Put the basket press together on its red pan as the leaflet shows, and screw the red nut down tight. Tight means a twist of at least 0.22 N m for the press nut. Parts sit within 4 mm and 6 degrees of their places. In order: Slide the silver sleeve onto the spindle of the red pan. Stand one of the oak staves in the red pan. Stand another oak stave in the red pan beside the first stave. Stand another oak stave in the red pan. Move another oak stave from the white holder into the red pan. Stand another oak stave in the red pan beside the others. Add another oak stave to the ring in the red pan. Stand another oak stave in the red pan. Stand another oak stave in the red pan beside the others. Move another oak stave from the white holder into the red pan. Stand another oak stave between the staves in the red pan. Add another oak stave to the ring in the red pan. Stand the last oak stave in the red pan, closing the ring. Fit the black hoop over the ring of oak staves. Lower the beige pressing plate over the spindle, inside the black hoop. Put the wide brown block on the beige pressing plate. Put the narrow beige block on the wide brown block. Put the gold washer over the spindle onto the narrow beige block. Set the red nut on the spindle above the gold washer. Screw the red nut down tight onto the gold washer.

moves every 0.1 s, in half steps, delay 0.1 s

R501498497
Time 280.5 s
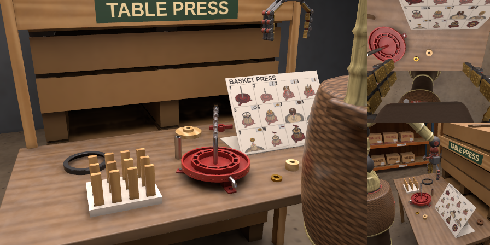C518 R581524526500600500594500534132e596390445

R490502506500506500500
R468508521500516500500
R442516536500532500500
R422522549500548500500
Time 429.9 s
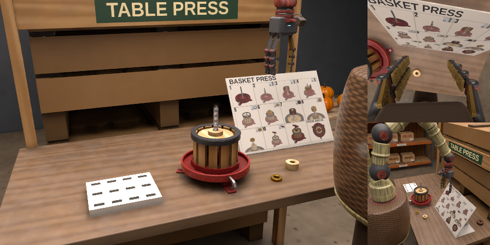C518 R587551560499600499593501537080e614404495

R528482604502566499500
R528484604502566499500
R526486605502564499500
R526490605503564501500
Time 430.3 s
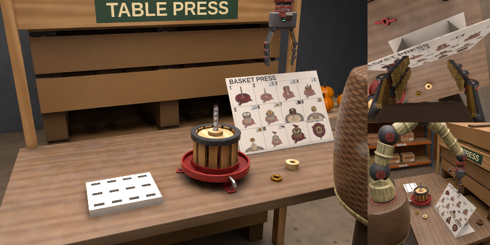C518 R592548582500600499599500489080e616411507

R525496603503562501500
R527502602502558499500
R526520598502554499500
R527540591503548501500
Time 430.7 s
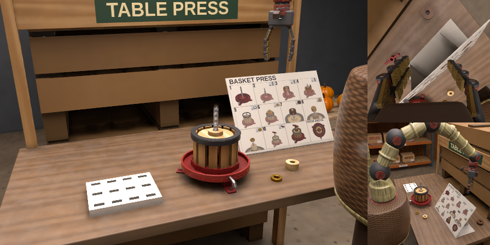C518 R597548605500600499585499447080e617423521

R529564571503540501500
R532580555503532501500
R530594536503520501500
R527598523
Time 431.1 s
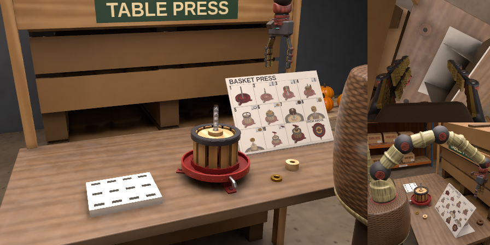C518 R603563620500600499567499426080e620441532

R524602514
R523604512
R521606513
R519606517
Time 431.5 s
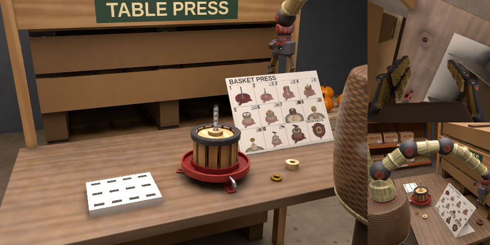C518 R608585624500600499565499424080e622458539

R515598519
R511586519
R505564516
R500544512
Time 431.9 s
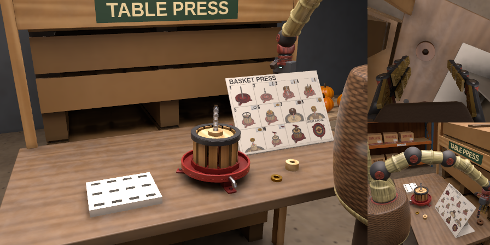C518 R612605629500600499565499424080e623477543

R499518505
hold
hold
hold
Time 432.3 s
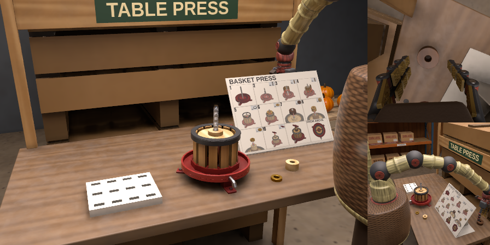C518 R612609631500600500566500425080e623480544

hold
hold
R498496497
R497496495
R497496495
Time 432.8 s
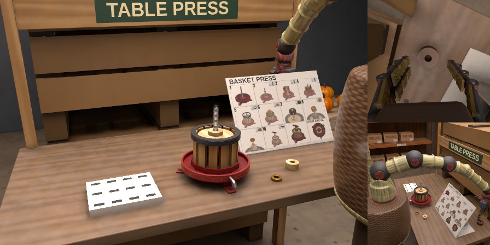C518 R611610631500600500566500425080e623480544

hold
hold
R501512497
R501530497
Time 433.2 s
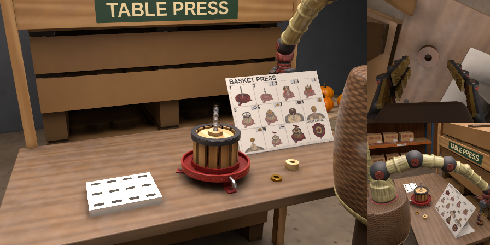C518 R611610631500600500566500425080e623481544

R501546497
R500546500502500499469
R501540497
R501528497
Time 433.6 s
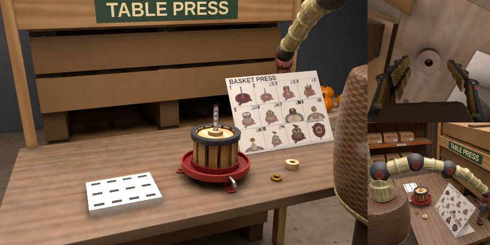C518 R611620631500600500566500425080e623491544

R501510497
hold
hold
hold
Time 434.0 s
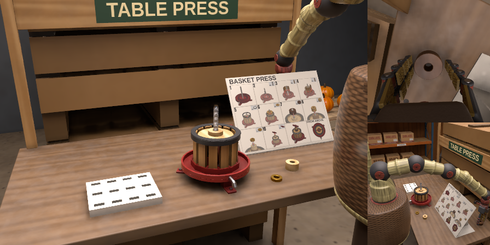C518 R611623631500600500566500425061e623493544

hold
hold
R493474492
R485448486500500500490
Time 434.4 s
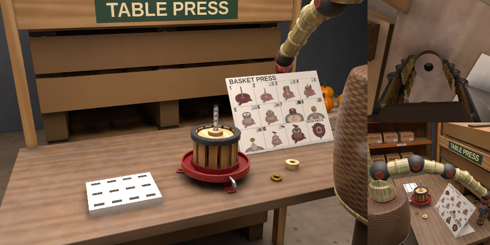C518 R611623631500600500566500425056e622491544

R470420476
R456412460
R444408454
R440412452
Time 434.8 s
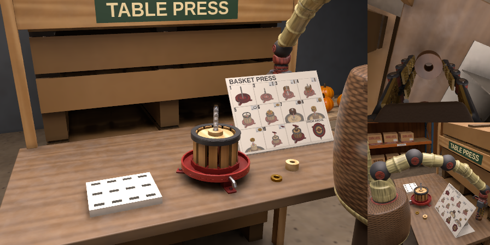C518 R604607626500600501566501425056e618470541

R442412455
R444410459
R446406462
R446404466498498501500
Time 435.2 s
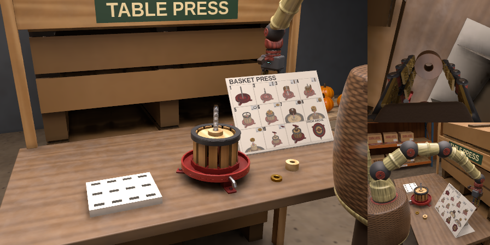C518 R592589617500600501566501425056e611452534

R448402470
R451402471
R454402471
R453402470497498499500
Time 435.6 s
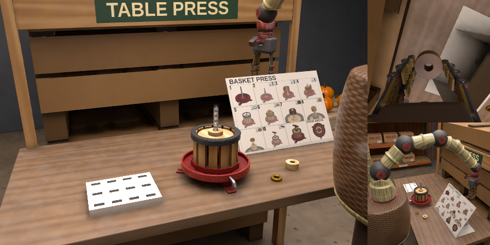C518 R581569611500600501567501426056e607437526

R453406458
R453414446
R456428428
R460444415498498501500
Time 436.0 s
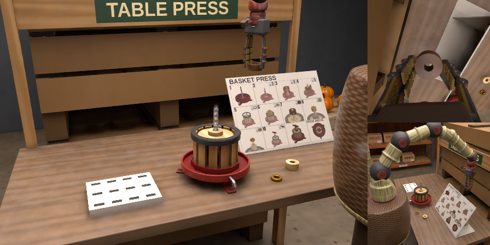C518 R571551601500600501567500426056e604423515

R465464403
R468478396
R468492396
R463498396
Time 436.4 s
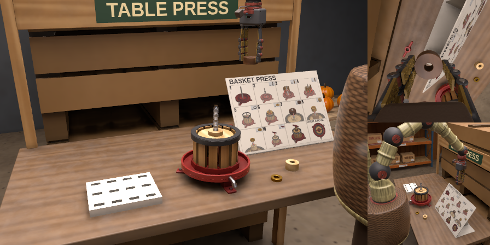C518 R563545581500600501568501427056e601412502

R462504397497498499500
R460508398498498501500
R460514398
R456516400498498501500
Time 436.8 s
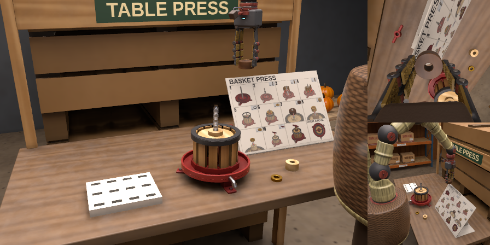C518 R554547559500600501569500427056e598407491

R455518401
R453520402
R455522401
R454520404
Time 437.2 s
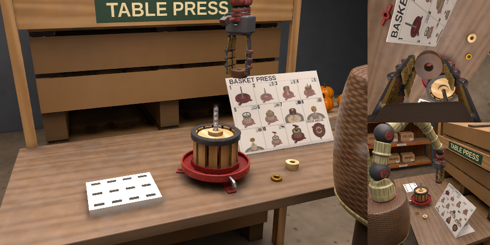C518 R544551538501600501569500428056e592406483

R456522403
R456522403498498501500
R457518409
R460516419
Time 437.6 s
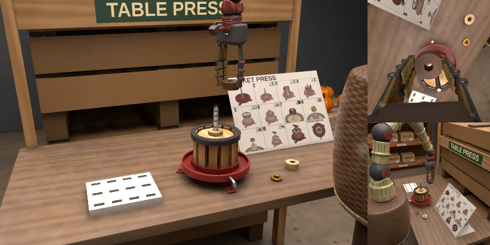C518 R534557518501600501570500428056e585406475

R470512436
R482508457
R492500479
R500498493
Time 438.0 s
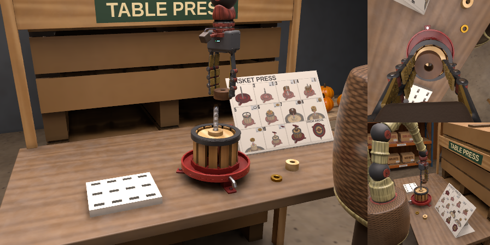C518 R528560506501600501570500428056e582407471

hold
hold
hold
hold
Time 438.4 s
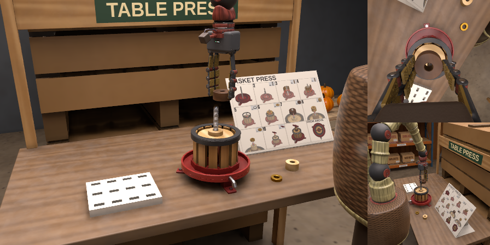C518 R528560506501600500570500428056e582407471

hold
R504494500
hold
R504496500
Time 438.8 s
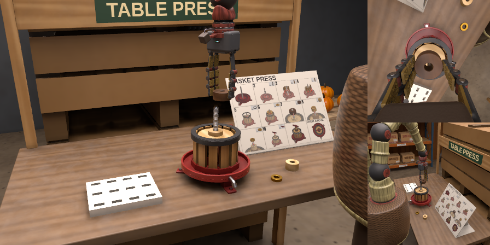C518 R528559506501600500570500428056e582407471

hold
hold
R488498484
R478500469
R477506467501500502500
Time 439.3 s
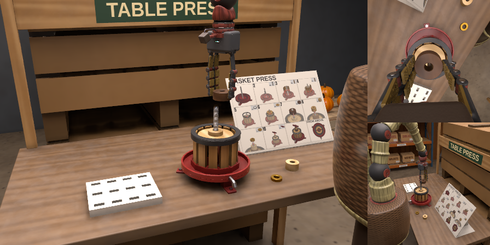C518 R526560504501600500570500428056e580407469

R483510475
R492514486
R500514496
R504516500
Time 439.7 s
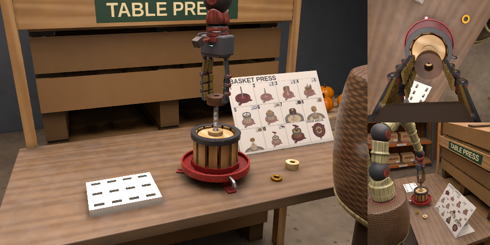C518 R523563500500600501570500428056e578409469

R504520500
R503538498
R503556498
R503566498
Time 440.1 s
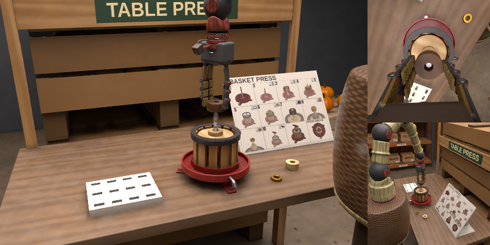C518 R523570500500600500570500428056e574415471

R502562499
R502546499
R503528498
R503510498
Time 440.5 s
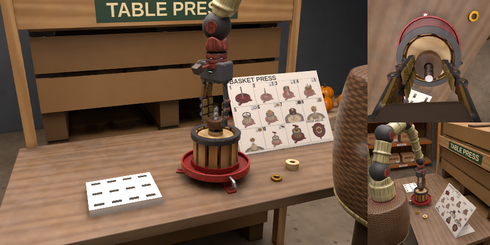C518 R523582500500600500570500428056e569422474

hold
hold
R502496499500500500519
hold
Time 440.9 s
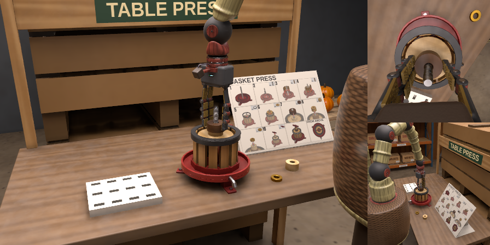C518 R523583500500600500570500428056e568422474

hold
hold
hold
hold
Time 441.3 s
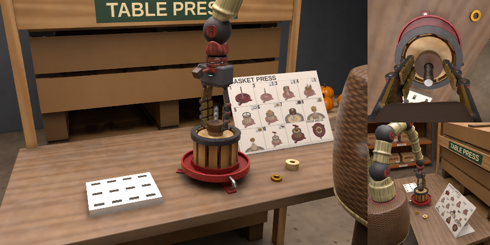C518 R523583500500600500570500428068e568422474

hold
hold
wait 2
R504470500
R508442502
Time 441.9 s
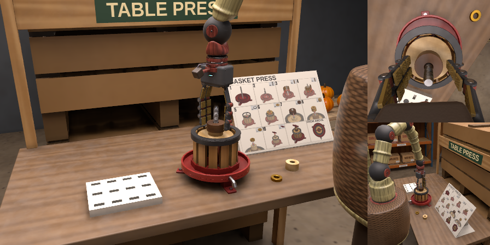C518 R523583500500600500570500428075e569421474

R525422516
R549430529
R571472540
R587520542499500498490
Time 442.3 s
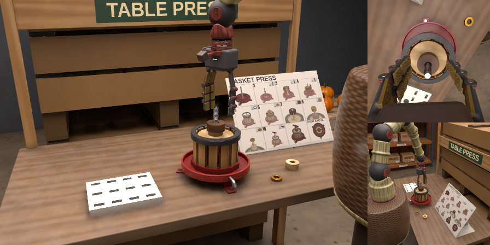C518 R529569505499600501570501428076e579412474

R598550529
R600554516
R603552503
R606550496
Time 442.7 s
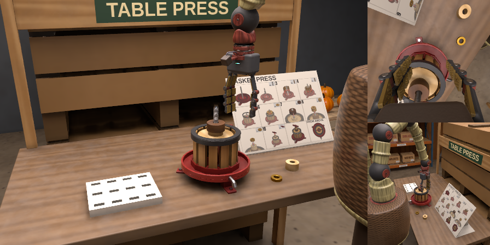C518 R549579511500600500570500428068e584416482

R606550492
R605552490
R602556489
R600558489
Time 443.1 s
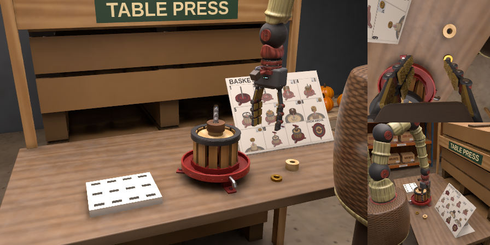C518 R571590509500600500570500428066e590421490

R585562491
R568562493
R545558495
R521546497
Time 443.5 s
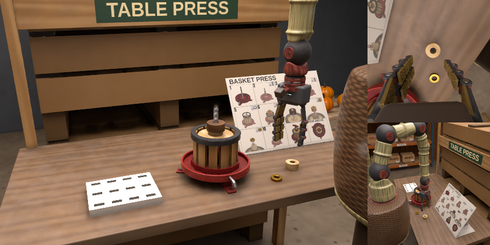C518 R587604508500600500570500428065e594432499

R508526498
Re481512532
Re479502535
Re476498539
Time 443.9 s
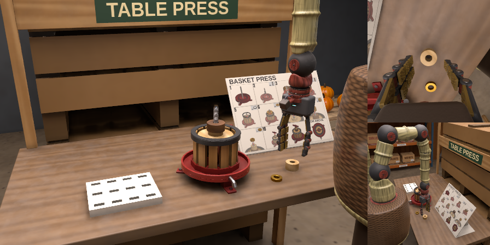C518 R588609507500600500570500428066e594436499

Re475502540
Re475502540
R502498499
R503498501
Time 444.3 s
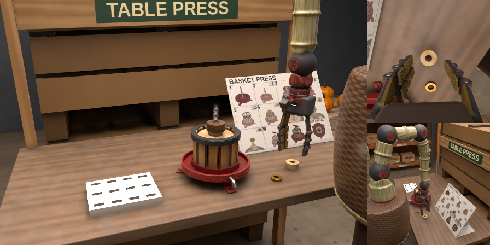C518 R588609508500600500570500428066e595436499

R503498501
Re472498544
Re470498547
Re469500546
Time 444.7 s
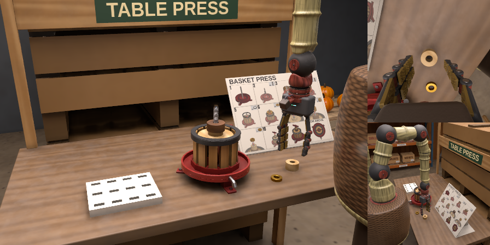C518 R588609508500600500570500428066e595436498

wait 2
R503514498
R503532498
R503546498
R500546500500500500470
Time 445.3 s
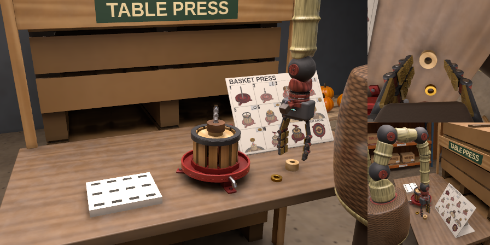C518 R589616508500600500570500428066e594442500

R503538498
R502526499
R503512498
hold
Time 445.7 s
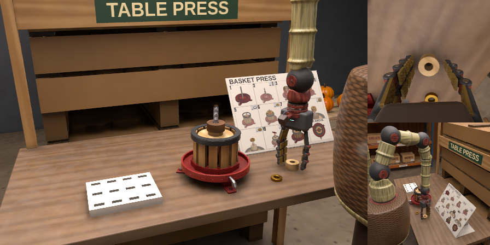C518 R589622508500600499570499428060e593449502

hold
hold
hold
hold
